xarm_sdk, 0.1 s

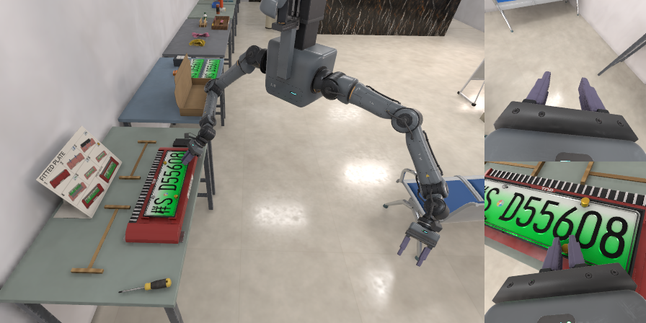R 584 -261 95, 70 -20 -68, -28 -96 0, 17. L 355 845 178, 79 7 -61, 9 -100 0, 56. Base. Camera 1172 786 1100, -53 -54 -66, -71 70 1
right.set_servo_cartesian([584.5, -261.1, 95.4, -179.8, -46.8, -16.7])
right.set_gripper_position(151)
left.set_servo_cartesian([354.5, 844.8, 177.6, 179.9, -52.1, 5.5])
left.set_gripper_position(504)
base.move(0.0, 0.0, 0.0)

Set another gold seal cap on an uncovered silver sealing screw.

right.set_servo_cartesian([583.9, -260.8, 94.4, -179.8, -46.6, -16.6])
right.set_gripper_position(241)
left.set_servo_cartesian([354.3, 844.9, 177.8, 179.9, -52.1, 5.5])
